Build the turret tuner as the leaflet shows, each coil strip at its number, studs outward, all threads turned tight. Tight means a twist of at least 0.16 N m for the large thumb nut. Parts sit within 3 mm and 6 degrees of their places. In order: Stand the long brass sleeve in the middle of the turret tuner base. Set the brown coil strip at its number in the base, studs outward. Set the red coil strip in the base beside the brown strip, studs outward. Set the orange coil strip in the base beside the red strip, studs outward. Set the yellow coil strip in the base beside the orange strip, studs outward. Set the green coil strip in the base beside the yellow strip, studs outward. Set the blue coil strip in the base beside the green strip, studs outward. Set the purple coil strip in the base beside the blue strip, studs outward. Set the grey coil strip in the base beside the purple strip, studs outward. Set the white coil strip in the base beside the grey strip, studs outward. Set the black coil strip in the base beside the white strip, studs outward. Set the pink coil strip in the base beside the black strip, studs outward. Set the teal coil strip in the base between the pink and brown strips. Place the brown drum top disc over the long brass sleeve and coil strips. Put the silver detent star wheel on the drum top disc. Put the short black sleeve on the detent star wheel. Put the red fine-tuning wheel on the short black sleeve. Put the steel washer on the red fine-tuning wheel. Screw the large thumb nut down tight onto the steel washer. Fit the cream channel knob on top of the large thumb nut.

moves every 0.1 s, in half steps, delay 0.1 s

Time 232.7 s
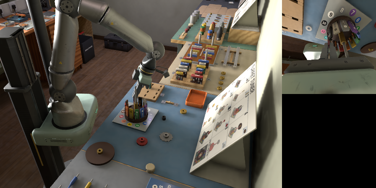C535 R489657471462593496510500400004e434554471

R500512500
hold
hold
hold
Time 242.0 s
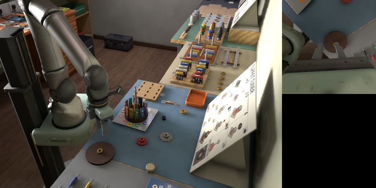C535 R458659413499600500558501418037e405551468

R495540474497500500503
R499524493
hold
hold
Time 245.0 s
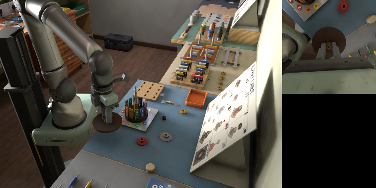C535 R467643423500600500558500419020e396552471

R556450586
R554450584
R553452585
R553456585
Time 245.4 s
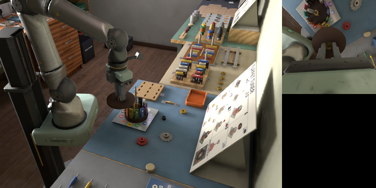C535 R479631442500600500558500419020e396552471

R550474580
R544496571
R529514544
R511522517
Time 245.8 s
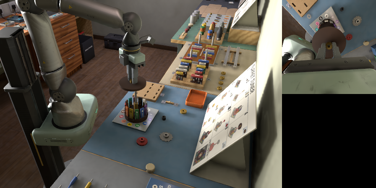C535 R490627459500600500558500419020e402552471

R501516504
hold
hold
hold
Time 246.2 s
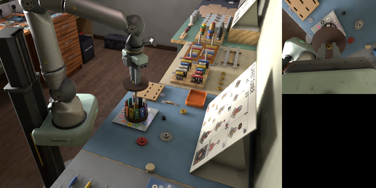C535 R490630460500600500558500419020e402552471

hold
R499506499
R499512499
R499524499
R499536499
R500548500
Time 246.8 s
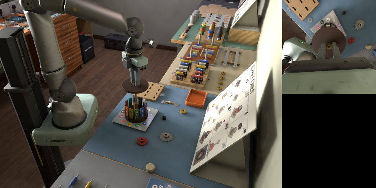C535 R490634459500600500558500419020e404551471

R500554500
R500558500
R500556500
R500550500
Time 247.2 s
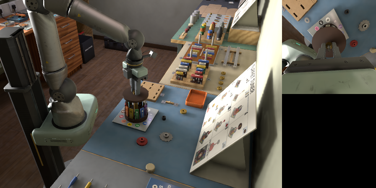C535 R490645459500600500558500419020e407551471

R500540500
R499528499
R500516500
hold
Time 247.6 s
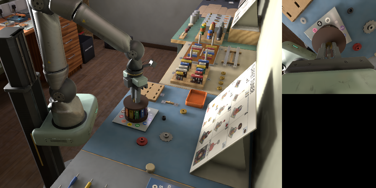C535 R490655459500600500558500419019e412551470

hold
R500500500
hold
R500500500500500500512
hold
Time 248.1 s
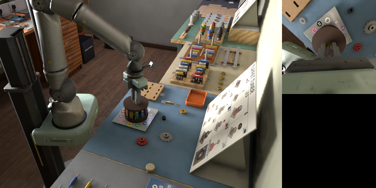C535 R490655459500600500558500419019e412551470

hold
hold
R500498500
R500486500
R500470500
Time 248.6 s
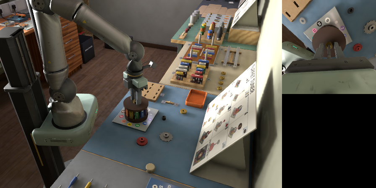C535 R490655459500600500558500419031e412551470

R500442500
R503414497
R506398492
R514398483500500500503
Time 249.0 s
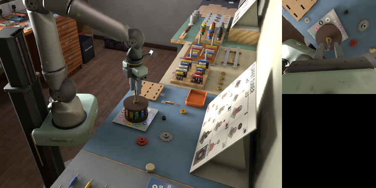C535 R490639459501600500558500419031e406551471

R533434465
R552482447
R559534440
R556570443500502500503
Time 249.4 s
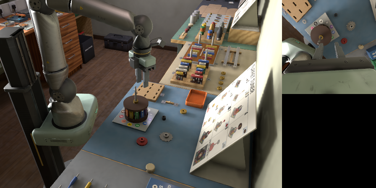C535 R499629450500600500558500419034e410551470

R554588444
R552590444
R550588445
R552588447
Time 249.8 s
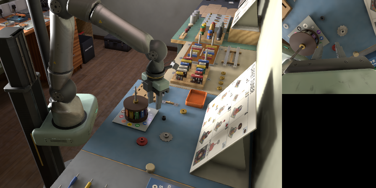C535 R512650436500600501558501418037e434555465

R547584451
R540576458
R526558472
R513538487
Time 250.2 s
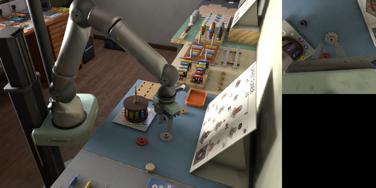C535 R520666427500600501558501418037e450561460

R503516497
R500506500
R500500500
hold
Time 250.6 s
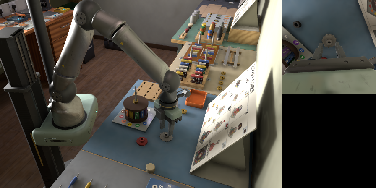C535 R521669427500600500558500418037e451562459

R500502500
R500512500
R500524500
R500528500
R500526500499500501500
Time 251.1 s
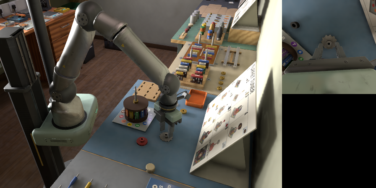C535 R521673427500600500558500418037e453563458

R500516500
R500506500
hold
R500500500500500500478
